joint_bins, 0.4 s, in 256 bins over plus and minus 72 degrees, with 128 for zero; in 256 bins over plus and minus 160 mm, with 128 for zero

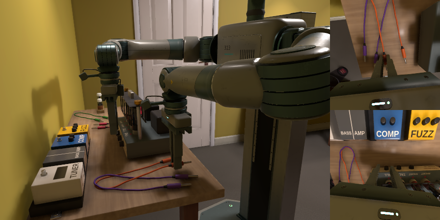R joints 92 34 -94 105 91 -87 -86, 587 -143 101, 0 0 -100, -38 -93 0, 38. L joints 84 30 -95 124 81 -86 -96, 466 86 33, 0 0 -100, -18 -98 0, 12. Torso joints 651. Base. Camera 797 628 377, -46 -85 -26, -87 49 -3

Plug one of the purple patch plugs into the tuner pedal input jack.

128 128 128 128 128 128 128 76 128 143 126 135 126 130 85 1 128 128 128 128
